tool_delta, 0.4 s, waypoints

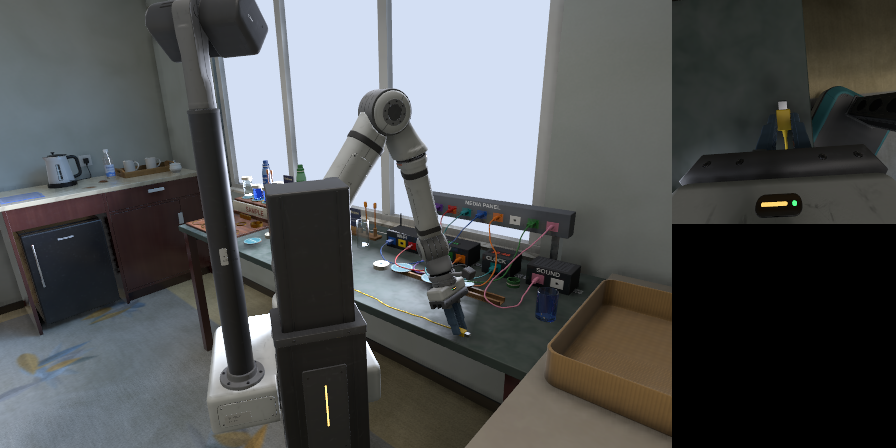R 287 598 942, 26 93 -27, -72 0 -69, 19. Base. Camera 615, -2 30 95, 100 6 0

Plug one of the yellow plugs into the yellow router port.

R507498479500500500490 B499500500
